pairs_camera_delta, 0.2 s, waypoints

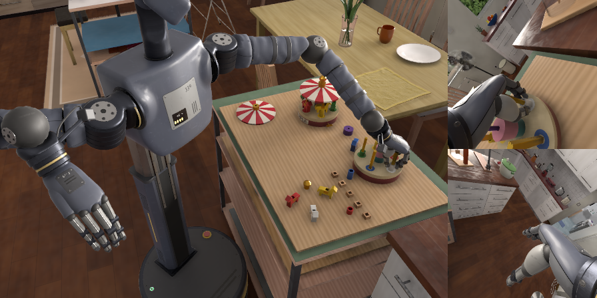R -241 141 720, 5 74 67, 76 40 -51, 96, tips 15 -12 123, 21 106 124, 4 106 125, -13 107 122, -28 104 102. L 607 55 1328, 9 69 72, -99 -2 15, 15, tips 15 -32 125, 24 -61 125, 6 -61 125, -10 -43 56, -22 -42 51. Base. Camera 1903, -5 -74 -67

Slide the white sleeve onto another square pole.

R: position x=+0 y=+0 z=+0 | L: position x=+0 y=-2 z=-2 grip=+3 thumb thumb_x=+0 thumb_y=+2 thumb_z=+0 index index_x=+0 index_y=-2 index_z=+0 middle middle_x=+0 middle_y=-2 middle_z=+0 ring ring_x=+0 ring_y=+0 ring_z=+0 little little_x=+1 little_y=+0 little_z=+1 | base forward=+0 left=+0 turn_left=+0.0
